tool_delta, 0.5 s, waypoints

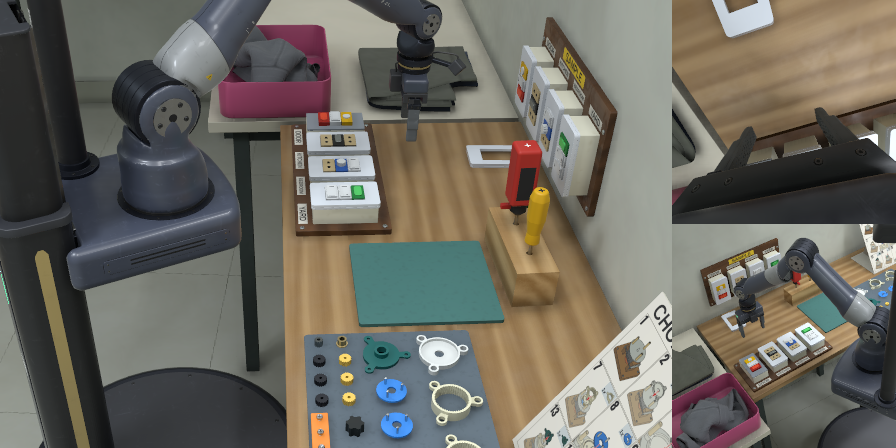R 162 853 1559, -2 100 0, 4 0 -100, 87. Base. Camera 943, 1 58 82, 100 -2 0

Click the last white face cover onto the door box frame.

R635490515500501503500 B500500500
